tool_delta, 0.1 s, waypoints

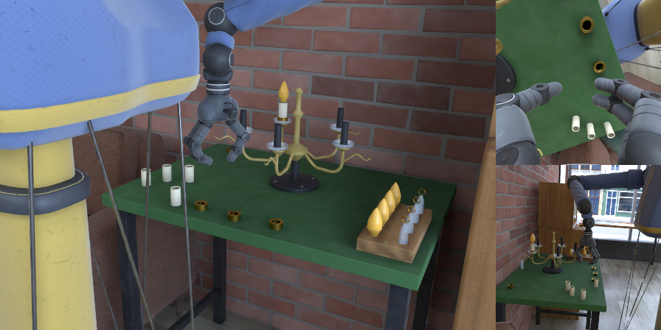R -70 401 1242, 0 100 -1, -87 0 -49, 52, tips 0 -39 166, 15 35 161, -15 35 161. Base. Camera 520, 1 32 95, 100 -2 0

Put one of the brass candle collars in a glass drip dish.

R513538535500500499495t500502503i500497499m500497499 B500500500
